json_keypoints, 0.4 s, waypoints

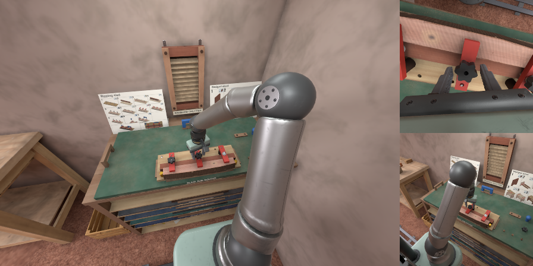R 455 58 124, 0 0 -100, -30 95 0, 52. Base. Camera 13 135 718, 71 -14 -69, -19 -98 0
{"arm": {"points": [455.5, 58.6, 244.1, 466.0, 23.9, 124.2, 444.7, 92.4, 124.0]}, "base": [0.0, 0.0, 0.000]}

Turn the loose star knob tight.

{"arm": {"points": [455.6, 58.3, 244.0, 460.2, 42.8, 124.0, 450.7, 73.1, 124.0]}}
